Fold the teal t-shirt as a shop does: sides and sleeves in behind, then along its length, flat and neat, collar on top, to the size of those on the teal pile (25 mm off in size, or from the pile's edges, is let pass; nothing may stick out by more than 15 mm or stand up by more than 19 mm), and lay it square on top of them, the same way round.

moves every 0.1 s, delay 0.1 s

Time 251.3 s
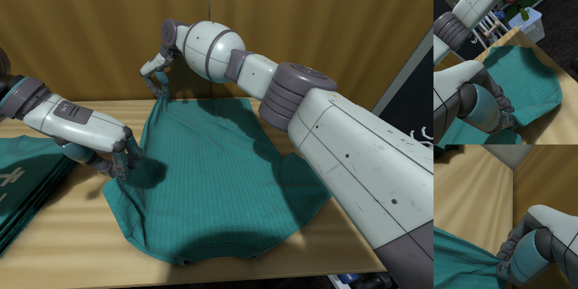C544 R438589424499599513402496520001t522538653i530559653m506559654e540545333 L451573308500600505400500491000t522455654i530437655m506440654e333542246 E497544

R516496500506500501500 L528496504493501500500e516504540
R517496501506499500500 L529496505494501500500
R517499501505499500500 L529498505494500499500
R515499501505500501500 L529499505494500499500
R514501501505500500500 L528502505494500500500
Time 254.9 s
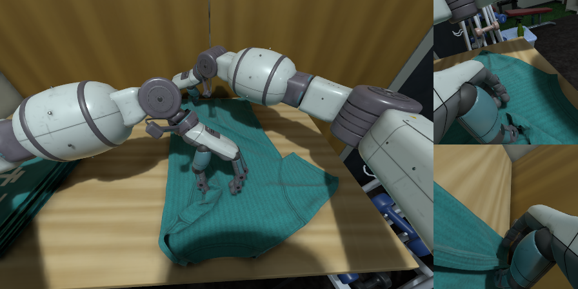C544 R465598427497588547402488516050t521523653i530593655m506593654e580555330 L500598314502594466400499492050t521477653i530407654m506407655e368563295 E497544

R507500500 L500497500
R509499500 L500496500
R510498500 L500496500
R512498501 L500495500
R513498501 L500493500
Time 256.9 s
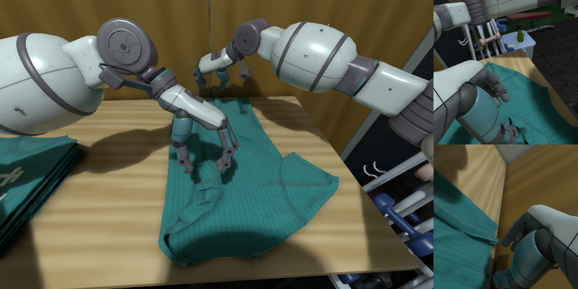C544 R493579421498588547402488517050t521523653i530593655m506593654e605547321 L492575314502594466400499492050t521477653i530407654m506407655e363552292 E497544

hold
hold
R506498495498500500500e506495497 L499503501502500500500t500496500i500501500m500502500
R513496489496501500500e514493493 L497506502503500500500t500494500i500504500m500506500
R519493484495501500500 L496508502504500500500
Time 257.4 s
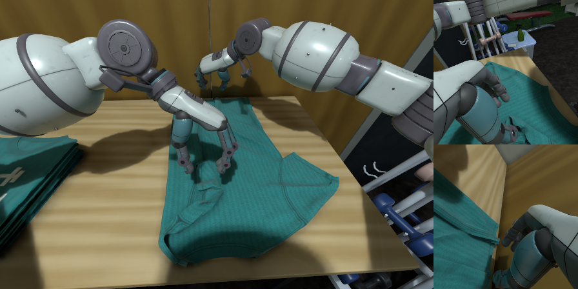C544 R496578418498589545402489518050t521523653i530593655m506593654e608546320 L491577314502595468400499492045t521474654i530408654m506410655e362552292 E497544

R523493481494501500500 L495510503505500500500i500504500
R526491479493501500500 L494512504507500501500t500498499i500501500
R529492476492502500500 L494513504507500501500t500493498i500503499m500502499
R532492473490502500500 L495512504508500500500t500499500i500502500m499500500
R534493471490502500500e527493481 L495513503508500500500t500498500m500501500
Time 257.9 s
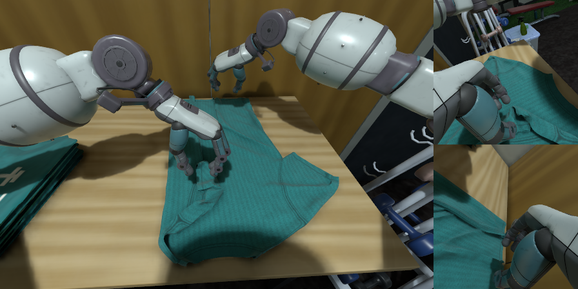C544 R511574406499595533403491522050t521523653i530593655m506593654e621544313 L488583317501598480400500492034t522468652i530413654m506414654e359554288 E497544

R536494469489502500500e528493479 L495513502509500501500t500495499i500504499m500502499
R538495468489502500500e529494477 L496512501509500501500t500502500i500500501m500499500
R539497466491501500500e530498474 L498511500507500500500t500504501i500499501
R539499465493501500500e532498470 L499510501505500500500
R540501464494501500500e532498467 L500509500503500500500
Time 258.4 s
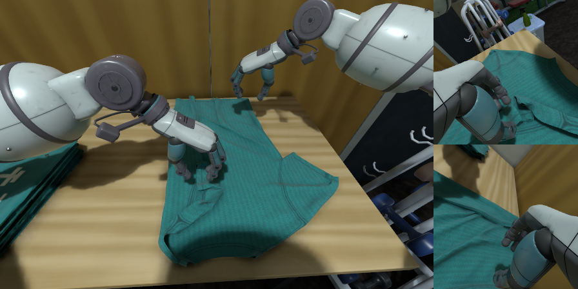C544 R531573387499598518404494526050t521523653i530593655m506593654e638542299 L486590318500600493400500491036t521470653i530413655m506413654e356555284 E497544

R540501464495501500500e532499464 L500510500502500500500
R539502464496501500500e530499463 L500509500502500500500
R537503465496501500500e529498461 L500508500
R536503466496501500500 L500507500501500501500
R535504468496501499500 L500507501502500501500
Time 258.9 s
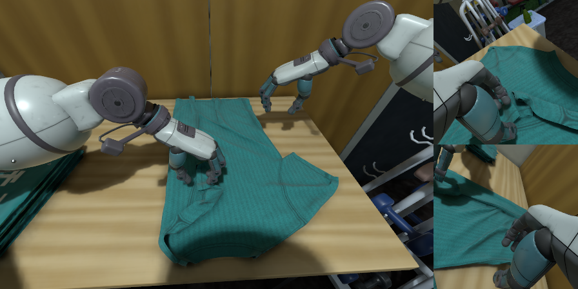C544 R552574368499599512404496528050t521523653i530593655m506593654e654541278 L486595318500600496400500491037t521471653i530413655m506413654e355557283 E497544

R533506470496500499500 L500506500502500500500
R530505471496500500500 L500504500
R526505474 L500503500501500500500
R523505478498501500500 L500503500
R519505482497501500500 L500502500501500500500
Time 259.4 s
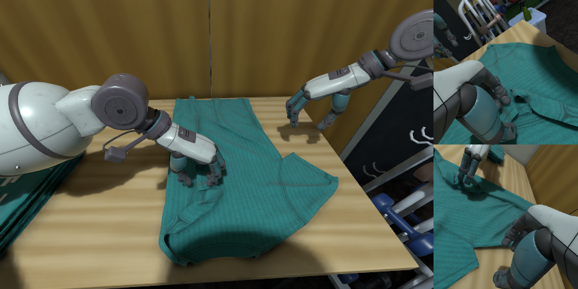C544 R567577353500600507404497529050t521523653i530593655m506593654e664541260 L486597319500600499400500491037t521471653i530413655m506413654e355558282 E497544

R515504486 L500501500501500500500
R508503492
R503501497
hold
hold
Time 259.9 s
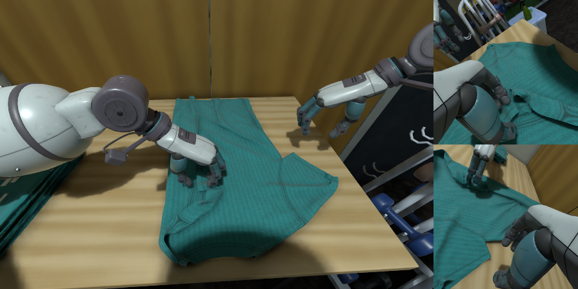C544 R571578349500600505404498530050t521523653i530593655m506593654e666540254 L486598319500600500400500491037t521471653i530413655m506413654e355559282 E497544

L500503500
L500505499
L500506499
L500505499
L500504499
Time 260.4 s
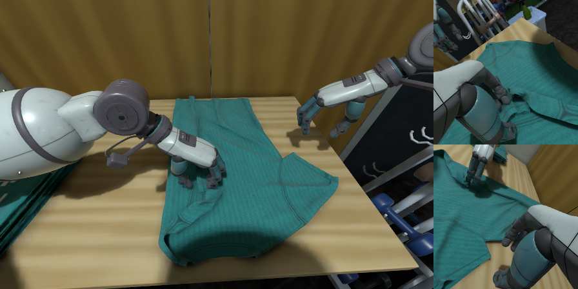C544 R571578349500600505404498530050t521523653i530593655m506593654e666540254 L486600318500600500400500491037t521471653i530413655m506413654e355560282 E497544

L500503500
hold
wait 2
Lt500496500i500505500m500503500
Lt500494500i500506500m500505500
Li500506500m500505500
